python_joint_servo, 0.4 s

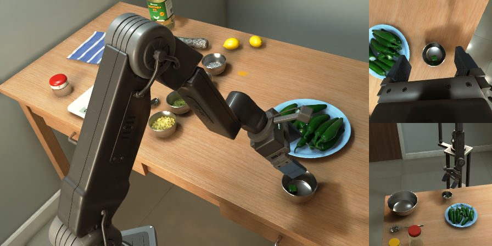R joints -36 31 125 -97 31 -37, 423 201 145, 62 -17 -76, -27 -96 0, 94. Camera 182 -386 857, 2 73 -69, 98 -16 -14
arm.servo_j([-0.629, 0.547, 2.189, -1.699, 0.535, -0.654])
arm.gripper.move(0.094)

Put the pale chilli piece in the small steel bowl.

finish()
